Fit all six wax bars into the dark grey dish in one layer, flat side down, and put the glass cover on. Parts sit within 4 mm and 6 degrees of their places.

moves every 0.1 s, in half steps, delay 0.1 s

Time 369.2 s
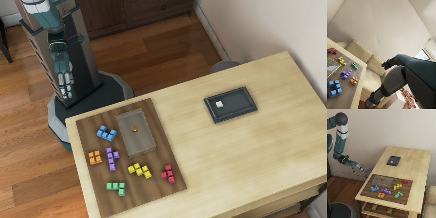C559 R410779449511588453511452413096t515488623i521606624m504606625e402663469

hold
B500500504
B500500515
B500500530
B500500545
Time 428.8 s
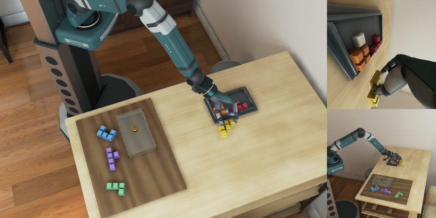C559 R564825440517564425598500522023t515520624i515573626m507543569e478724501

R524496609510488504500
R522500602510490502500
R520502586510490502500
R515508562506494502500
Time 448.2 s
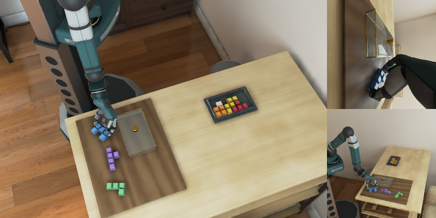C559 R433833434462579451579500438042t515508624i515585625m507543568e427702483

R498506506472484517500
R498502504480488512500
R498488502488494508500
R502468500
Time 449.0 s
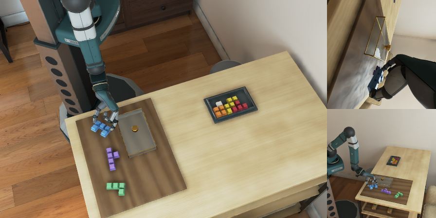C559 R436823434462560430588500452042t515508624i515585625m507543568e429700486

R614480495502474498500
R620492503502474498500
R624498509502474498500
R624500515502474498500
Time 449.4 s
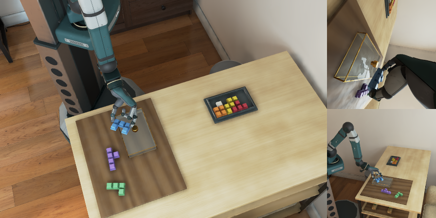C559 R459817433475561425595500468042t515508624i515585625m507543568e437695494

R625500523502474500500
R623500529504474500500
R623502535504476498500
R623502541502476498500
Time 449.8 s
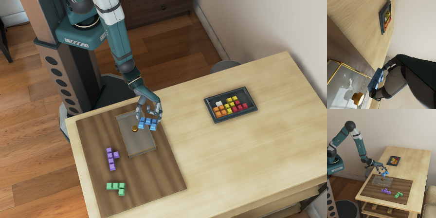C559 R485817436489562423599501487042t515508624i515585625m507543568e447696498

R619500545502476498500
R617500549504476500500
R615502553504478500500
R615502557504478500500
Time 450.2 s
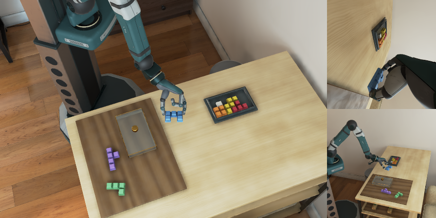C559 R510817445503564423600501504042t515508624i515585625m507543568e456698504

R611500561502478500500
R610500566502478500500
R608500568504480500500
R604504568504482500500
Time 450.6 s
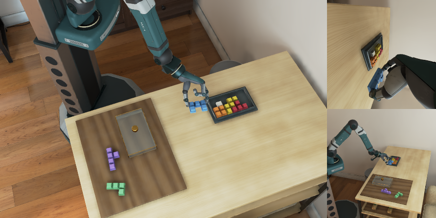C559 R534817457515565426598501520042t515508624i515585625m507543568e465701510

R587520558502484498500
R565536547502488498500
R537544529502494500500
R516542514
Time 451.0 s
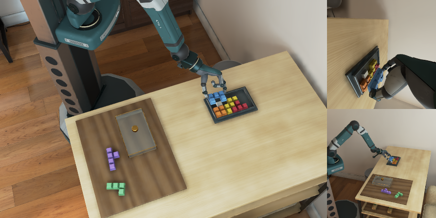C559 R553821468523567429595500531042t515508624i515585625m507543568e474708514

R504526506
hold
hold
R500500502500500500500
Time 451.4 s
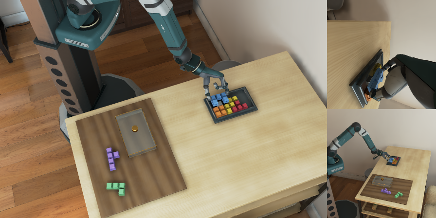C559 R555827470524567430595500532042t515508624i515585625m507543568e477712514

hold
R498502502498498500500
R498504504496498498500
R498508504
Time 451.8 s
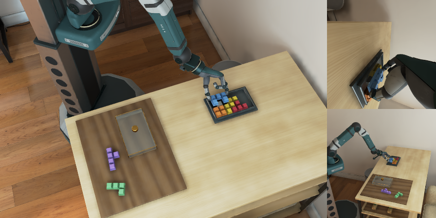C559 R555827470525566429594500533042t515508624i515585625m507543568e477712514

R498510502
R500510500
R500510500
R500510500
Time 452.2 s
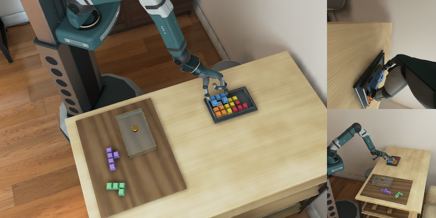C559 R554830471525566429594500533042t515508624i515585625m507543568e478714513

R500508500
R500508500
R500506500
R500506500498498500500
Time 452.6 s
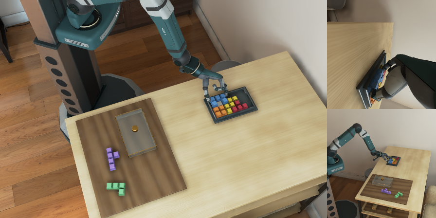C559 R554832471525566429594500533042t515508624i515585625m507543568e479715513

R500504500
hold
hold
R498500500
Rt500503500i500497500
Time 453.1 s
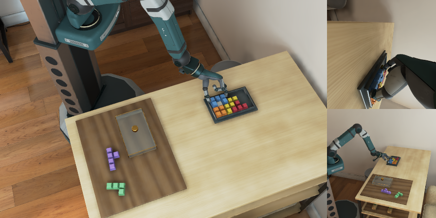C559 R555832471526565429594500534042t515508624i515585625m507543568e479716513

Rt500501500i500499500
Rt500499500i500501500
Rt500497500i500503500
Rt500497500i500503500
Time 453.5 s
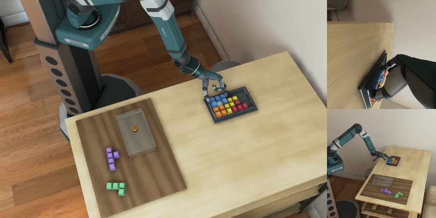C559 R554832471526565429594500534043t515507624i515586625m507543568e479716513

hold
Ri500502500m500500502
Ri500501500m500500504
Rm500500505
hold
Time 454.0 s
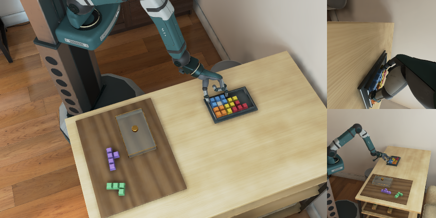C559 R554832471526565429594500534047t514504624i515589625m507543570e479716513

hold
R500486498
R496470494500502500500t501505500i500494500
R480464478506508502500
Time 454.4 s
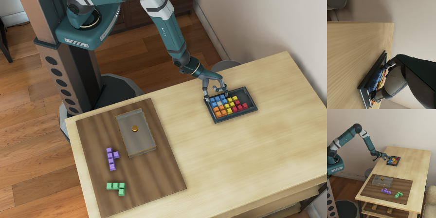C559 R554830470525565428594500534047t515504624i515589625m507543574e478713513

R459468457512516504500t500505500
R438480433518526504500t500505500i500495500
R426492416522534503500t500505500i500495500
R420496410526538503500
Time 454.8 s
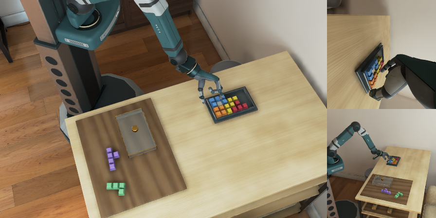C559 R546825462516571432597500523039t515510624i515583625m507543574e472708510

R416496406526540503500t500499500i500499500
R416496406526542501500t500503500i500496500m500500499
R416498406526544497500t500502500i500499500m499500501
R414498404524544495500t500504500i500496500m499500500
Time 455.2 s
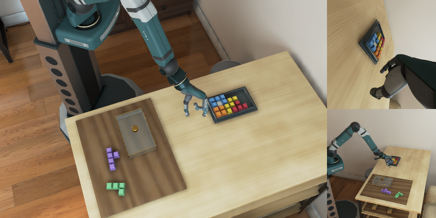C559 R528825444496584445600500493034t515512624i515579625m507543574e464705502

R412498404524546495500t500501500i500502500m500500501
R412496404524548491500
R412498404522550490500i500502500
R410498406522550488500
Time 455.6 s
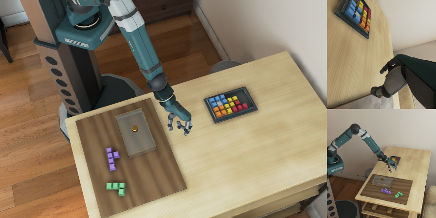C559 R509825424485593465591500459031t515515624i515578625m506543574e455705493

R410498406520552486500
R408498406518554484500
R406500406516554482500
R408498408514554480500
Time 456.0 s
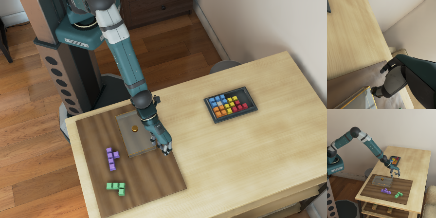C559 R490825405486598487568500427031t515515624i515579625m507543574e446709484

R406498408511554478500
R406500410509554478500
R406502412507554476500
R414502420503548478500
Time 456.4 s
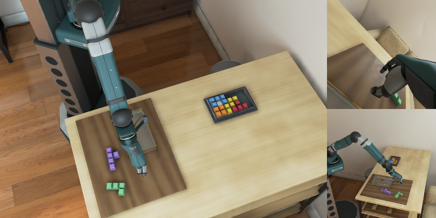C559 R471825386500600500533500405031t515515624i515579625m507543574e437715476

R426502434502540482500
R447510453500528486500
R467520473498516492500
R484516488
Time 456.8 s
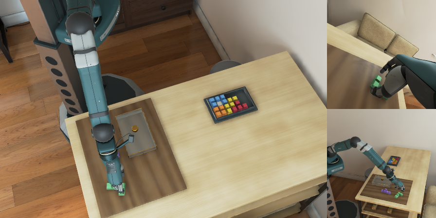C559 R457826372514599501502501400031t515515624i515579625m507543574e430722470

hold
hold
hold
R500508500
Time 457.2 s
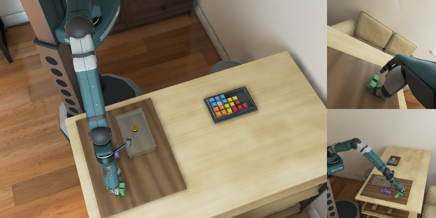C559 R455828370516599500500500400031t515515624i515579625m507543574e429724468

R502516500
R502520500
R502520500
R500516500
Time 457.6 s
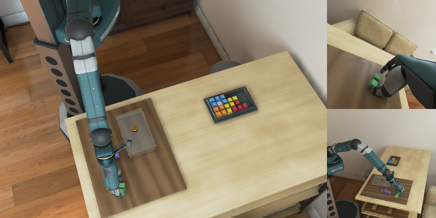C559 R455831370515599500500500400031t515515624i515579625m507543574e429725468

R500510500
R500504500
hold
Rt500505500i500495500
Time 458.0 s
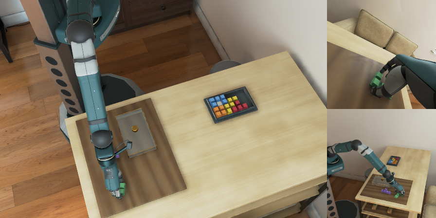C559 R455833370516599500500500400031t515515624i515579625m507543574e429727467

hold
Ri500495500
Rt500504500i500495500
Rt501500500i500499500
Rt500503500i500496500m500500498
Rm500500497
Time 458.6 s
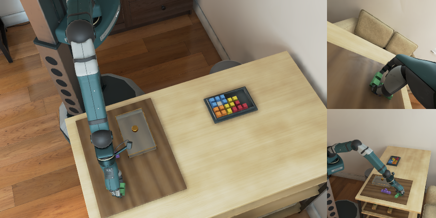C559 R455833370516599500500500400025t515519624i515574626m507543574e429727467

Rt500505499i501495499m500500497
Rt500505499i501495499m500500497
Rm500500497
hold
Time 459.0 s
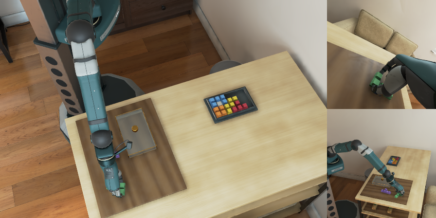C559 R455833370516599500500500400024t515519624i515573625m507543570e429727467

R500500500500502498500
R498500500500512492500
R496500498500520484500
R494500496497530476500
R494502496493538468500
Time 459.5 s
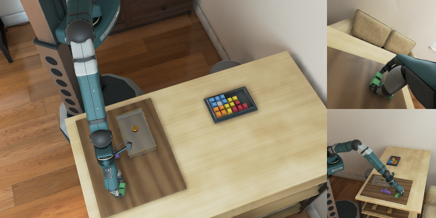C559 R455833370524597497489500401024t515519624i516573625m507543569e429727467

R494504498491540462500
R492504498487540460500
R492504500483538458500
R492506502479534458500
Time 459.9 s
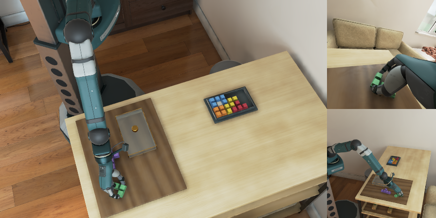C559 R454833369544588482463499407024t515520624i516573625m507543569e428726467

R492506502479528460500
R494506502479522466500
R496506502483516474500
R496502500488510480500
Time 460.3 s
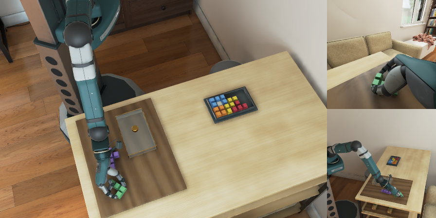C559 R454833368560568459444500417024t515520624i516573625m507543569e427729466

R498486500492506490500
R500468502
R508442506500498500500
R520432516500496500500
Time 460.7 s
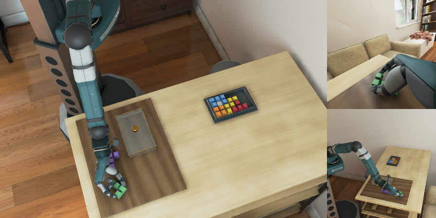C559 R453830368564560452440500420024t515520624i516573625m507543569e427728466

R549446541500490500500
R578474566502484502500
R594490578502480502500
R598496580500480502500
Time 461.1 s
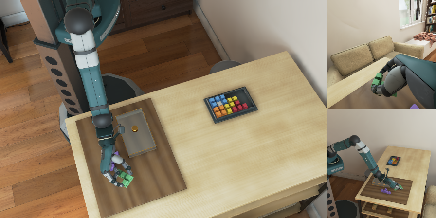C559 R463819377567560456445500416024t515520624i516573625m507543569e431717472

R598500582500480502500
R600502582502478502500
R600500582502478502500
R600500582500478500500
